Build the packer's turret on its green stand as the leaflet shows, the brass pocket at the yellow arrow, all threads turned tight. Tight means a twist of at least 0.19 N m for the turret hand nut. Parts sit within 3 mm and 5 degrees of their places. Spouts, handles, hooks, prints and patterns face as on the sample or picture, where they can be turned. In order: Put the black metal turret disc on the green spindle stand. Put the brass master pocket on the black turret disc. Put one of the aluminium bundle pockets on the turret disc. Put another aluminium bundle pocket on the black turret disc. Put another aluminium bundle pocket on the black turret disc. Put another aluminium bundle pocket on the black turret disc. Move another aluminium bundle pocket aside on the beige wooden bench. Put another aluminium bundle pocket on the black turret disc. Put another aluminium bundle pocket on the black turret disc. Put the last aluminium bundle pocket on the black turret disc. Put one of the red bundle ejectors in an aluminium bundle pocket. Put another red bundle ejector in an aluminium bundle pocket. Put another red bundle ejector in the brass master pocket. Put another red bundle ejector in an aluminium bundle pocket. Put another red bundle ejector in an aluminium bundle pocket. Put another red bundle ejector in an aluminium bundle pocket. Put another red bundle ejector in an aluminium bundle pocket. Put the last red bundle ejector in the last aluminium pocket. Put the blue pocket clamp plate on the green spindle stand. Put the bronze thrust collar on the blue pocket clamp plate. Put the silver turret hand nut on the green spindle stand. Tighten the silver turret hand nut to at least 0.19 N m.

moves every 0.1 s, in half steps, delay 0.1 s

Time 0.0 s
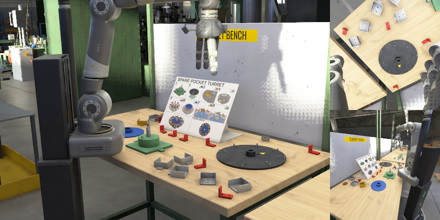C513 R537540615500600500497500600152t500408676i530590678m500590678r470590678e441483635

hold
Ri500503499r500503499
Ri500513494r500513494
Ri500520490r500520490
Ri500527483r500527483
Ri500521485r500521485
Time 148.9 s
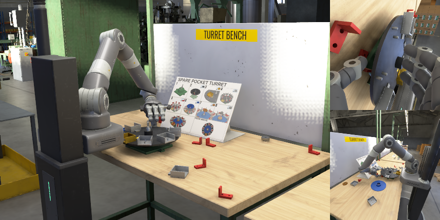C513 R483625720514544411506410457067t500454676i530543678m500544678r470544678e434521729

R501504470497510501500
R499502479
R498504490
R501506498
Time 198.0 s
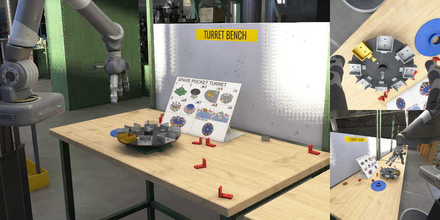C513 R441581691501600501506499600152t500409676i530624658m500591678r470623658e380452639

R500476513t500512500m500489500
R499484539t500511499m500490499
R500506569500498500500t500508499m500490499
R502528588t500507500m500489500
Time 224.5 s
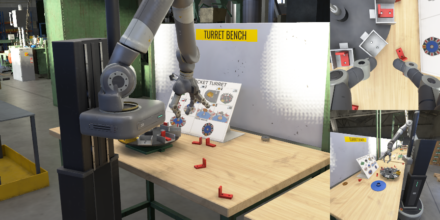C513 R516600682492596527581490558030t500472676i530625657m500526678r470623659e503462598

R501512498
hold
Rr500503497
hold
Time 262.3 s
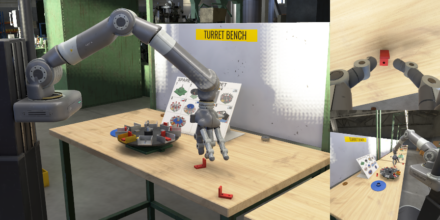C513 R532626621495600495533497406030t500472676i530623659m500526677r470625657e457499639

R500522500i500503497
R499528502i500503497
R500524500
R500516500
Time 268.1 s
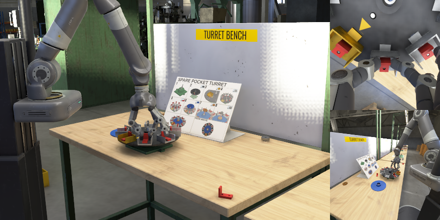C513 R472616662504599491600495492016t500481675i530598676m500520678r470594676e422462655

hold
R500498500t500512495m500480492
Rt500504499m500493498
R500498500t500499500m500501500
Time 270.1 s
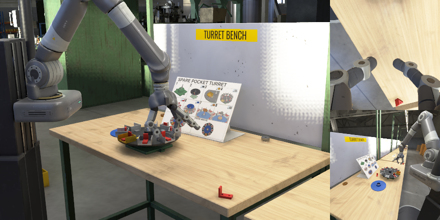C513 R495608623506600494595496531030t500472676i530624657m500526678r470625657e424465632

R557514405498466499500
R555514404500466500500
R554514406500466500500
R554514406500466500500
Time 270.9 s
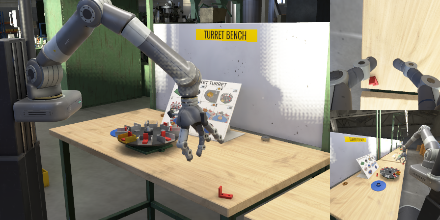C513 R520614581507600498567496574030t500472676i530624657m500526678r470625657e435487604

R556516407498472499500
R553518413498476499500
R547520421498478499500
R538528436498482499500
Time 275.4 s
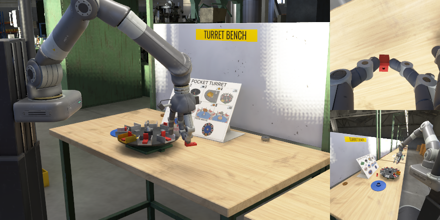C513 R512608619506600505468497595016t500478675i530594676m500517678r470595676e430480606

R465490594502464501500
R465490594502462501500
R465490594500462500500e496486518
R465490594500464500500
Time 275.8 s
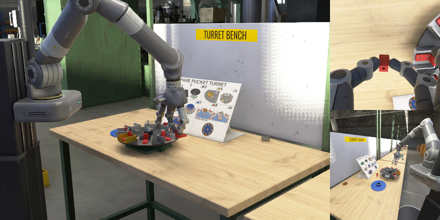C513 R505605640504600507442497582016t500478675i530594676m500517678r470594676e428475612

R465490596502464501500
R464490598502462501500
R464490598502462501500
R463490600502464501500
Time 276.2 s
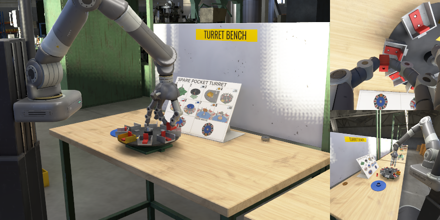C513 R497603661502600508422497562016t500478675i530594676m500517678r470594676e428472617

R462490602502466501500
R462490602500466500500
R462490602500466500500
R464490602502468501500
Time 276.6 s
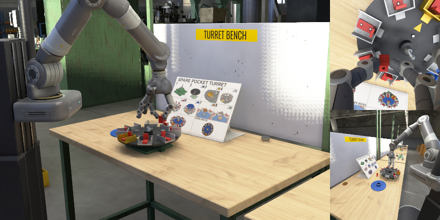C513 R488601684500600509408497539016t500478675i530594676m500517678r470594676e430471625

R464490602502470501500
R463494600502472501500
R465512590502476501500
R472532576502480501500
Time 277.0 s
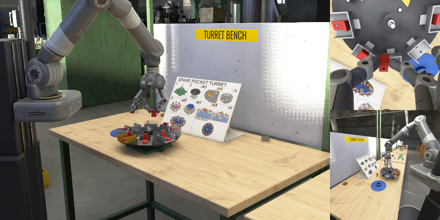C513 R480600706498600509402496517016t500478675i530594676m500517678r470594676e434472634

R484548548500488500500
R492554521500494500500
R496546503
R501530498
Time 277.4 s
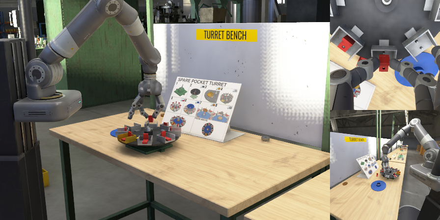C513 R477610715496600508400496509016t500478675i530594676m500517678r470594676e442478642

R500514500
R500504500
hold
hold
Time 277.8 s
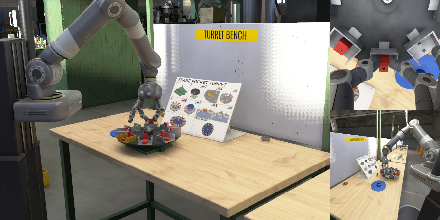C513 R477613715496600509401496509016t500478675i530594676m500517678r470594676e444480643

hold
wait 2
R499500497501500498500
R499504497499502497500
R498506499
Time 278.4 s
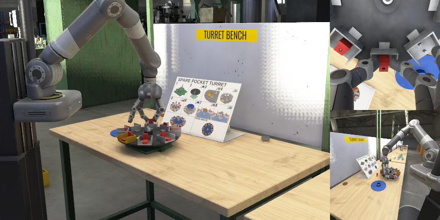C513 R477613715497600509400496509016t500478675i530594676m500517678r470594676e444479643

R499508502
R500510500
R500510500
hold
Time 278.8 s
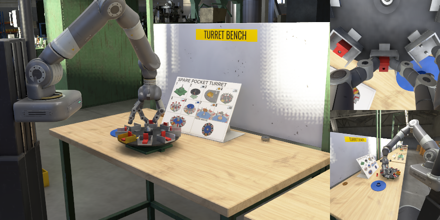C513 R477615714498600508401497510016t500478675i530594676m500517678r470594676e444480644

R500502500
hold
hold
Rt500508497m500487495
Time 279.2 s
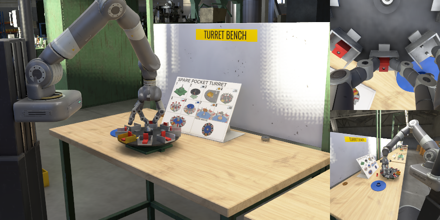C513 R477616714498600508401497510016t500478675i530594676m500517678r470594676e445480644

R500498500t500499500m500499500
Rt500498500m500501500
R500498500t500497500m500502500
R500496500t500496500m500503499
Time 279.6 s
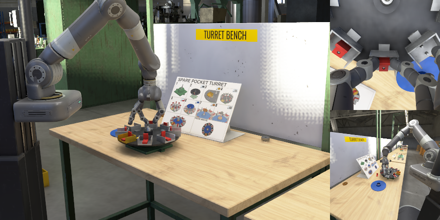C513 R477616714498600508401497510019t500477675i530594676m500519678r470594676e445480644

R500494500t500494500i500509496m500506499r500509496
R500486500t500494501i500519490r500519490
R500474500t500494501i500519489r500522486
R505458503t500498501i500515490m500501501r500518487
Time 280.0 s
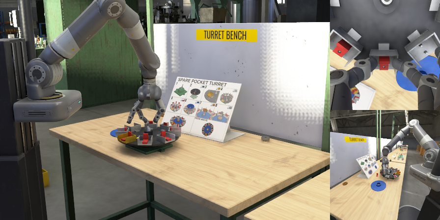C513 R477614714498600508401497510029t500472675i530603672m500525677r470604672e444479643

R515452510500502500500t500501500i500512491r500512491
R540478528498512499500i500510492r500507494
R563510544496524500500r500504497
R572526553495532502500i500503497
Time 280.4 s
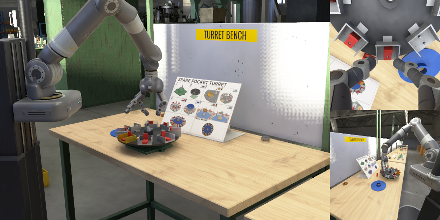C513 R481606717499600508401497514032t500471676i530621660m500526678r470623659e442477644

R568530548493534501500
R553538537493532501500
R541548526495528502500i500504497
R525554517497522501500
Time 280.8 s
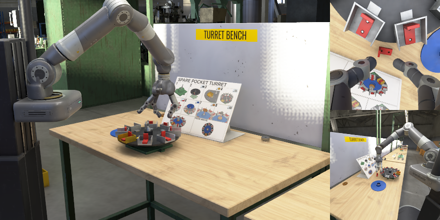C513 R495613727498600503407497538031t500471676i530621660m500526678r470625657e451488657

R512552508498516499500i500502498
R502540501i500501499
R500526500499502497500
R501512498
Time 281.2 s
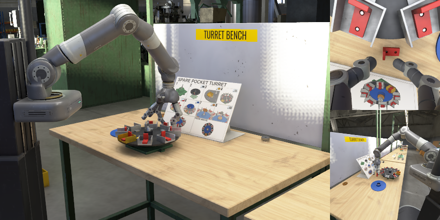C513 R498624730497600502413497549031t500471676i530625657m500526678r470625657e456496663

R500502500
hold
R500500500
Rt500504500m500495500
Rt500505500m500494500
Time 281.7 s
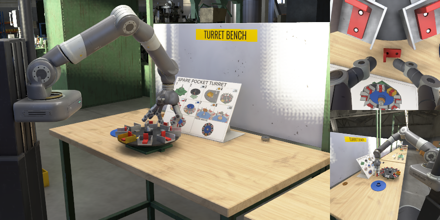C513 R499626730498600501413498549031t500471676i530625657m500526678r470625657e456497663

Rt500505500
Rt500502500m500497499
Rt500507498i500496503m500489496r500498502
Rt500502499i500499500m500496498r500499500
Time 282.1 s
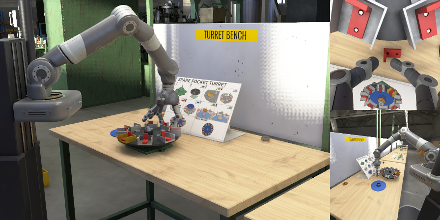C513 R499626730498600501413498549020t500476676i530625657m500520678r470625657e456497663

Rt500506498i500496504m500491497r500497502
Rt500499501i500503498m500505502r500502498
Rr500503497
Rr500506495
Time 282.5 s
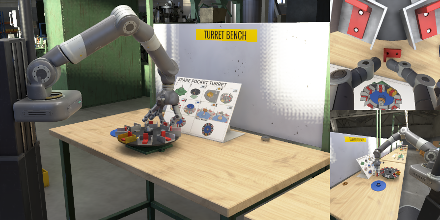C513 R499626730498600501413498549009t500480675i530623659m500513676r470619662e456497663

Rm500503501
R500502500500502500500
R500514500
R499528497e512520497
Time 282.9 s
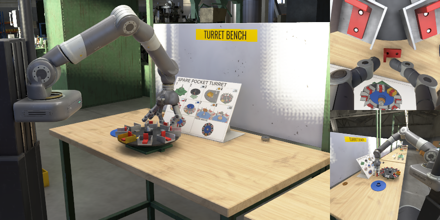C513 R499626730498600501413498549017t500479676i530625657m500519678r470624658e456497663

R501528498e512522497
R501522498e508514502
hold
R497502501
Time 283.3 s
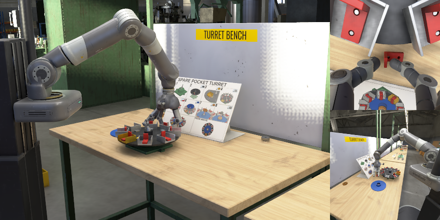C513 R499631729498600501413497550017t500479676i530625657m500519678r470624657e458501663

hold
hold
Rt500504500m500496500
Rt500505500
Rt500505500m500495500
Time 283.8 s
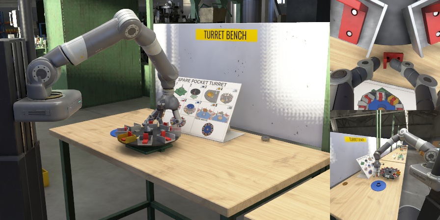C513 R499632729498600501413498550016t500479676i530625657m500518678r470624657e458501664

Rt500505500m500495500
Rt500505500m500495500
Rt500505500m500495500
Rt500501500m500499500
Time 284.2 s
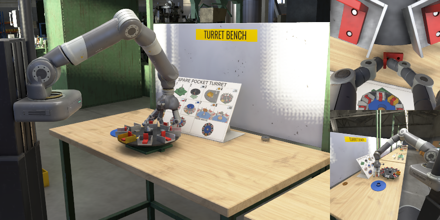C513 R499632729498600501413498550004t500485676i530625657m500513678r470624657e458501664

Rt500506497i500498501m500490495r500498501
Rt500512494i500495505m500480490r500495504
Rt500516492i500493506m500475487r500492507
R500498500i500492506r500493506
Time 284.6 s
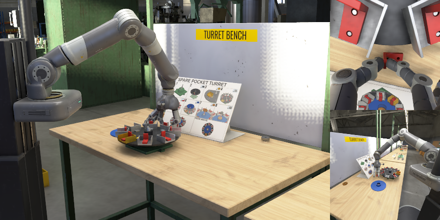C513 R499632729498600501413497550000t500487675i530621660m500511677r470618663e458501664

R500488500i500492506m500475488r500494504
R500472500i500492506r500495504
R498452499i500492505r500497502
R496434498500502500500i500492505
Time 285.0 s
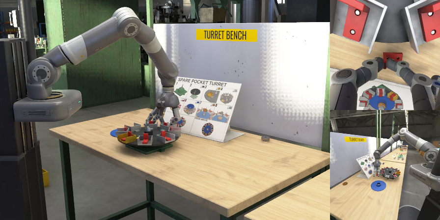C513 R499627729498600501413498550000t500487675i530612667m500510677r470608670e457499663

R490416493499508502500i500492505
R479408488499514502500i500492505r500499501
R453424477499518502500
R427448463499520502500
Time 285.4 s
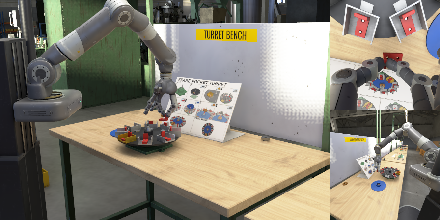C513 R495609728498600502417498556000t500487675i530601674m500510677r470608670e451488660

R413468456499520502500
R405480452499520502500
R404486451500520504500
R406488450500520504500
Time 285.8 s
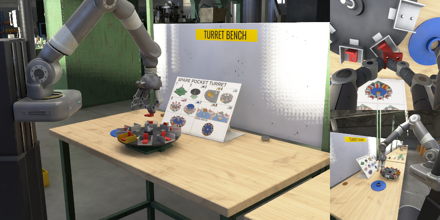C513 R476603718498600502427497568000t500487675i530599675m500510677r470606672e438473653

R414502456499516502500
R429518463499512502500
R457538479498508504500
R484550492
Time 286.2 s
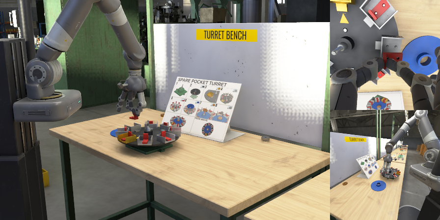C513 R458605709497600502435497576000t500487675i530599675m500510677r470606672e426464650

R496544498
R500530500500500500500
R498514499
R500504500
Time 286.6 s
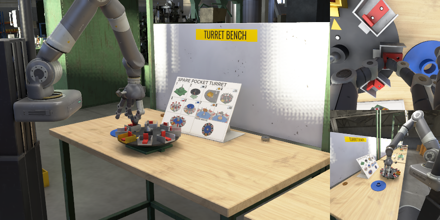C513 R457613709496600501436496577000t500487675i530599675m500510677r470606672e431467652

hold
hold
R501498498502500501500
R501500498505500503500
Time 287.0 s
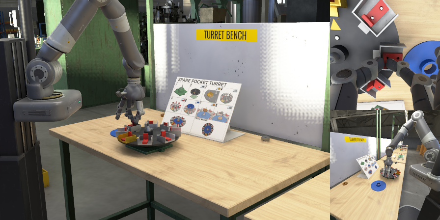C513 R457613709496600502436496577000t500487675i530599675m500510677r470606672e431467652

R502504496507500503500
R502508496505500503500
R500510500
R499510502
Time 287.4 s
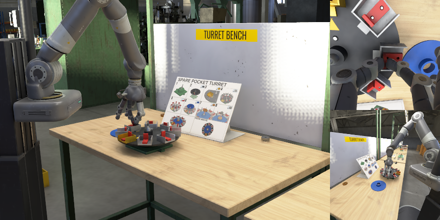C513 R458614708494600506436492576000t500487675i530599675m500510677r470606672e432468649

R500510500
hold
R500500500
hold
hold
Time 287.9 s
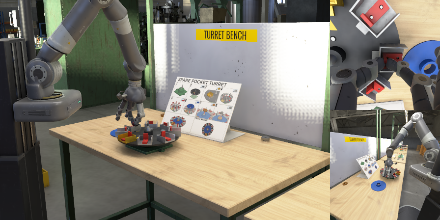C513 R458615709494600506436492576000t500488675i530599675m500511678r470606672e433469650

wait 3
R498498499t500512495m500480490
Rt500504498m500492497
R500498500t500499500m500501500r500501500
R500496500t500498500m500502500
Rt500497500m500503500
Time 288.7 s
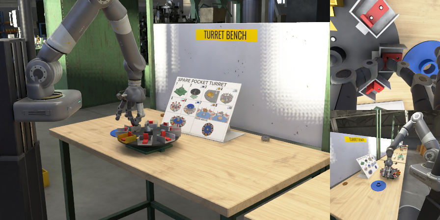C513 R457615708494600506436492576002t500486675i530599675m500512678r470606672e433469650

R500496500t500496500m500503500r500500501
R500492500t500489500i500511493m500511500r500509494
R501484498t500489500i500515491m500512500r500510493
R500468500t500491500i500515490m500509500r500513490
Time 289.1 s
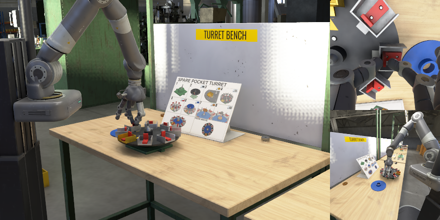C513 R458614708494600506436492576012t500481675i530602674m500517678r470606671e432468649

R500454500i500512491r500507494
R500446500i500505496r500505496
R498450499i500506495r500506495
R500464500r500506495
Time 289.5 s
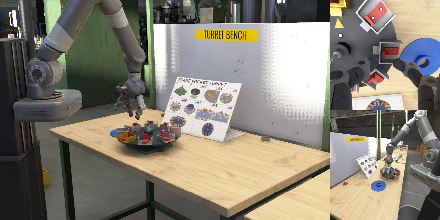C513 R458605708495600506436492576029t500473675i530615665m500526678r470614666e426464647

R500480500i500505496r500505496
Rr500505496
Rt500499501i500505496r500505496
Ri500505495r500505495
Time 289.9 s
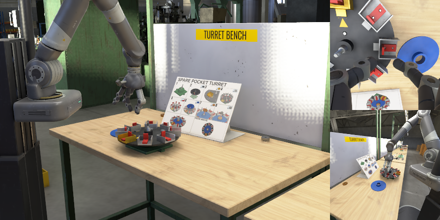C513 R457600708495600506436492576030t500473675i530620662m500526678r470619662e422462645

Rr500504496
Ri500503497m500501500
Rt500491503i500499500m500510503r500499500
Rt500470506i500490507m500529505r500489507
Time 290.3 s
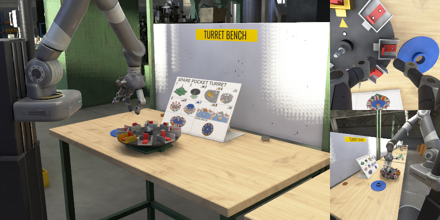C513 R457600708494600506436492576031t500471676i530620661m500526678r470620661e422462646

Rt500450503i500479513m500550503r500478513
Rt500447497i500482510m500550497r500482510
Rt500462494m500532495r500488506
Ri500491503m500517495r500491503
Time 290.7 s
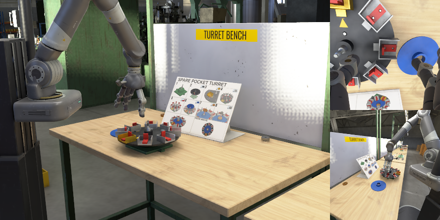C513 R457600708494600506436492576121t500428682i530600675m500573683r470599675e422462646

Rt500490497m500508498
Rt500496498i500496502
R500496500t500502499i500494501m500496500r500495500
R500484504t500511499i500487500m500488500r500488500
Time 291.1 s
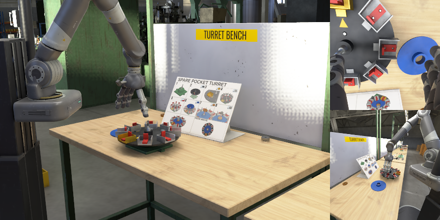C513 R457600708494600506436492576152t500408677i530591678m500591678r470590678e422462646

R497476512t500511499i500488500r500488500
R487490536498498499500t500510499i500489499m500490499r500489499
R479514561498496499500t500508500i500489500m500490500r500489500
R475538579497494496500t500507500i500488500m500489500r500488500
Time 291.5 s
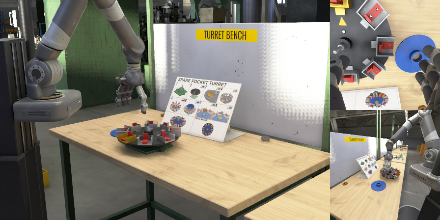C513 R456597712495600505435493576134t500420676i530577678m500577678r470576678e421461647

R475552584497494496500t500506500i500488500m500489500r500487500
R472556584497492496500t500507500i500488500m500489500r500488500
R472556582498492495500t500508500i500488500m500489500r500488500
R472556582498492495500t500509500i500488500m500488500r500488500
